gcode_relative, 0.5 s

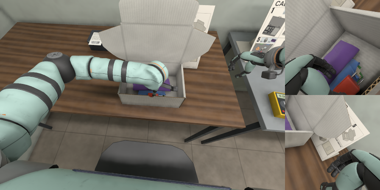R 466 -318 188, 0 0 -100, 93 38 0, 22, tips 13 22 104, 18 57 105, 4 57 105. L 423 -14 65, -22 0 -98, -98 0 22, 42, tips 13 -12 104, 18 -67 105, 3 -67 105. Base. Head 6 54. Camera 129 5 568, 47 6 -88, 10 -100 -1

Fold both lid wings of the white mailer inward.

T1 G91 G1 X0.0 Y0.0 Z0.0 A0.0 B0.0 C0.0 S22.1
T2 G91 G1 X5.8 Y19.4 Z63.4 A-0.5 B-5.1 C-4.4 S42.4
